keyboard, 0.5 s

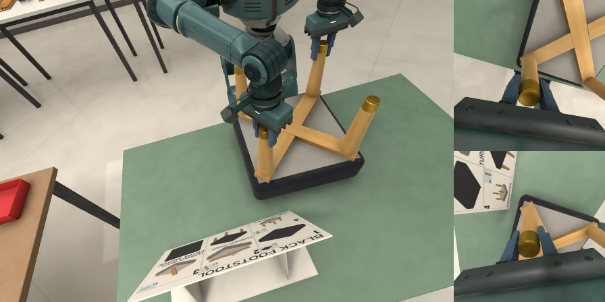R 31 450 347, 0 100 0, -67 0 74, 34. L 232 448 655, 0 100 0, -95 0 -30, 34. Base. Camera 752, -12 81 57, 99 14 0

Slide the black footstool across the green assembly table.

R> a10 w19 e12 x34 L> d47 s30 e12 x34
